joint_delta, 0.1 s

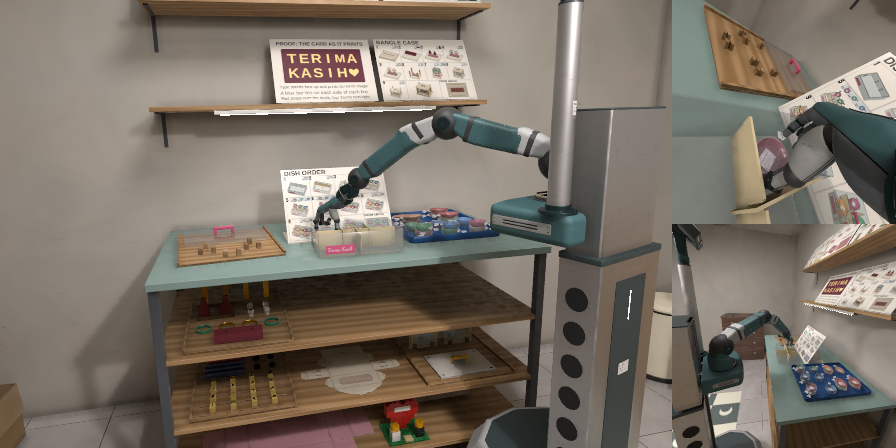R joints -30 65 61 13 3, 722 390 57, 4 6 -100, 89 46 6, 46, tips 15 5 125, 15 88 126, 6 43 72. Torso joints 645. Base. Camera -766 1222 466, 84 -49 -22, -51 -86 -3

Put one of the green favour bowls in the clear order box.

R499469508524500501t500499500i500500500m500500502 B500500500
